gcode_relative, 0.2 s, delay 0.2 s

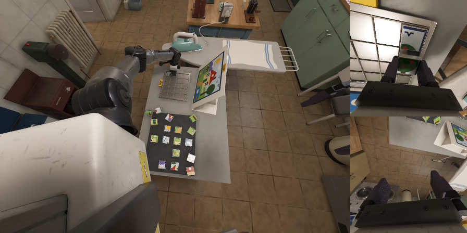R 499 43 589, 0 0 -100, 0 100 0, 94. L 349 729 46, 2 4 -100, 41 91 4, 45. Base. Head 75 69. Camera 175 54 814, 9 35 -93, 97 -26 0

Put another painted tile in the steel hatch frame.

T2 G91 G1 X0.0 Y0.0 Z0.0 A0.0 B0.0 C0.0 S35.4
